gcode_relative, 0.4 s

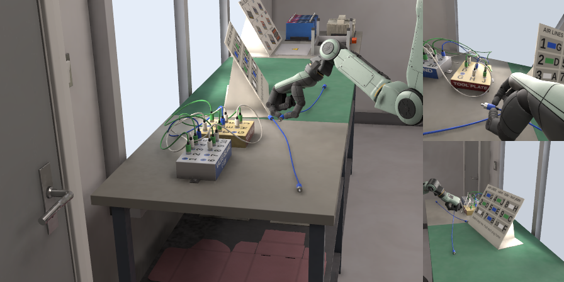R 503 -202 48, 12 34 -93, 94 -33 0, 0, tips 22 43 129, 25 69 131, 8 54 75, -14 52 67. Base. Camera 274 1637 673, 23 -91 -35, -97 -23 -4

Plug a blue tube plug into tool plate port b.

G91 G1 X53.4 Y32.7 Z57.3 A-20.8 B5.3 C13.7 S0.3
M100 (thumb) 1.2 7.1 -4.2
M100 (index) 1.7 -6.3 -4.3
